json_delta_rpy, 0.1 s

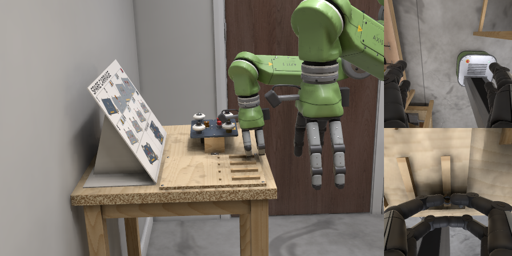R 436 -152 833, -9 1 -100, -3 -100 0, 7, tips 18 -12 129, 18 11 128, -18 6 126, -18 -5 126. L 385 364 1009, 0 0 -100, 0 -100 0, 126, tips 18 74 147, 18 -74 147, -18 -74 147, -18 74 147. Base. Camera 584 1164 1336, 2 -95 -30, -100 -1 -5

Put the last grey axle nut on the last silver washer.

{"right": {"position": {"x": 0.4, "y": -0.4, "z": 1.7}, "grip": 0.00, "thumb": {"thumb_x": 0.3, "thumb_y": -0.6, "thumb_z": 1.4}, "index": {"index_x": 0.0, "index_y": 1.0, "index_z": 1.4}, "middle": {"middle_x": 0.0, "middle_y": 0.8, "middle_z": 1.0}, "ring": {"ring_x": 0.0, "ring_y": -1.1, "ring_z": 1.1}}}
